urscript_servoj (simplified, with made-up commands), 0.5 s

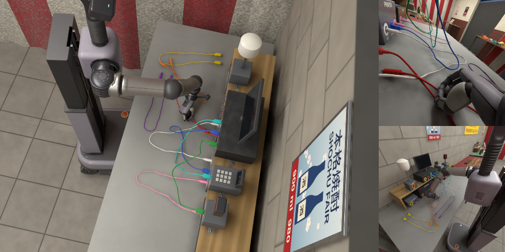R joints 89 5 40 74 100 88 36, 456 -137 -1, 30 -38 -87, -79 -62 0, 0, tips 14 34 90, 16 41 91, 6 38 53, -9 36 47. Torso joints 791. Base. Camera 318 -1008 1816, 7 42 -91, 100 -1 7
servoj([1.5564, 0.0857, 0.6956, 1.2859, 1.7523, 1.5280, 0.6367])
rq_move(255)
set_thumb([0.014, 0.034, 0.090])
set_index([0.016, 0.041, 0.091])
set_middle([0.006, 0.038, 0.053])
set_ring([-0.009, 0.036, 0.047])
set_torso([0.791])
set_base([0.000, 0.000, 0.0000])

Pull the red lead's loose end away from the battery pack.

servoj([1.5828, 0.0595, 0.7002, 1.5045, 1.7347, 1.5018, 0.8132])
set_thumb([0.017, 0.049, 0.080])
set_index([0.019, 0.028, 0.080])
set_base([0.000, 0.000, 0.0001])
